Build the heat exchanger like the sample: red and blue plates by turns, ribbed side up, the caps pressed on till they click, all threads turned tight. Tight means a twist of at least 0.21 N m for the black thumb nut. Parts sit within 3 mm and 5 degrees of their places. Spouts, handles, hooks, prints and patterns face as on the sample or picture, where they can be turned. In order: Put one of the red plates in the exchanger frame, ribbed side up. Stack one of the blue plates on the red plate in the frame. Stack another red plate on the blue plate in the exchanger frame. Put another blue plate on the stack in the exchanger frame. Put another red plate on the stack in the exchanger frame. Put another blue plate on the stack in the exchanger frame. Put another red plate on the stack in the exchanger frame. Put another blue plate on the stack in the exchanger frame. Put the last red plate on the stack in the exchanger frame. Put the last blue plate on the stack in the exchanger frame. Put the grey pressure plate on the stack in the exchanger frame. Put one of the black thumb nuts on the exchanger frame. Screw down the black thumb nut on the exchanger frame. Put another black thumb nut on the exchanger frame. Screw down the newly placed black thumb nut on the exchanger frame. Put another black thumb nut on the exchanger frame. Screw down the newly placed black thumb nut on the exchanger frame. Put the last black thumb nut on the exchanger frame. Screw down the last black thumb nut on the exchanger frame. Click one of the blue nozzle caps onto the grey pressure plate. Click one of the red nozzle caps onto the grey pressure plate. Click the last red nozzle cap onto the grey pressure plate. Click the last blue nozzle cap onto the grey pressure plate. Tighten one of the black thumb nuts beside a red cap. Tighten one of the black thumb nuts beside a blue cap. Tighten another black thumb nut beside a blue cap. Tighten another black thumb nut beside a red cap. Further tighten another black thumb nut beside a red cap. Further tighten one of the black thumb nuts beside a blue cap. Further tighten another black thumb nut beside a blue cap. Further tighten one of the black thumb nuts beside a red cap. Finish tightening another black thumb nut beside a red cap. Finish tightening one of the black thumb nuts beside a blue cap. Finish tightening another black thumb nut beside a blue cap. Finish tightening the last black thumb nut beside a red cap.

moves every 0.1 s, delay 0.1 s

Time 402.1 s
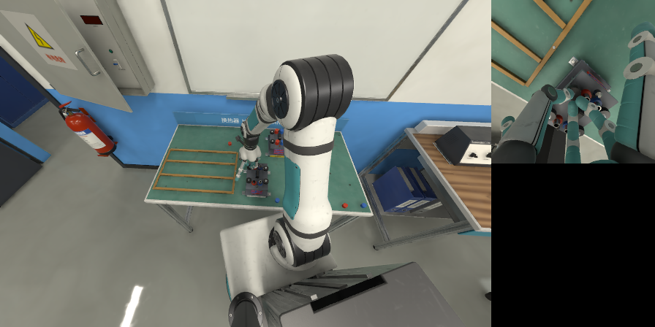C555 R506676374500600500600500491008t500488645i611464630m508510646r493510646l389464631e526536310

R501499500500449500500t500501501i501500499m499499500r501499500l498500499
R501499499500449500500t500502499i500500501m498498499r502498499l500500501
R501499499500448500500t500497502i502500499m500501501r500501501l500500499
R501499499500448500500t500499501
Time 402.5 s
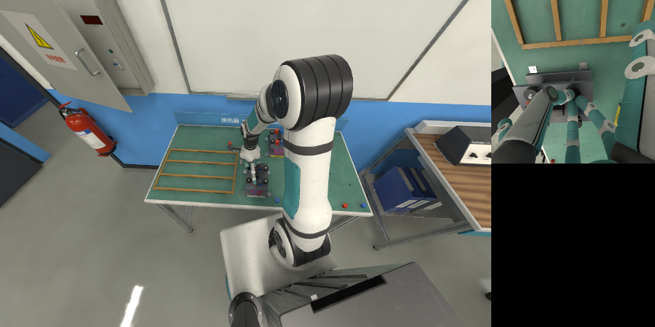C555 R506676374500600500583500556006t500490646i612464630m507509646r493509646l387464629e526536310

R501499499500448500500
R501500499500448500500l499499499
R501500500500449500500i501499499
R502499500500449500500
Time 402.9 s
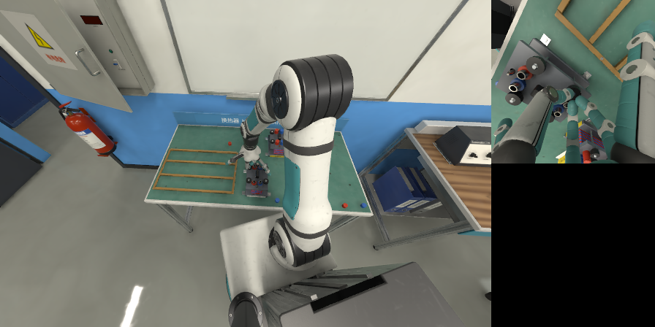C555 R506676374500600500520500598007t500489647i612464630m507509647r493509647l388464629e526536310

R502499499500448500500
R501499499500448500500
R500499499500448500500
R501499500500448500500
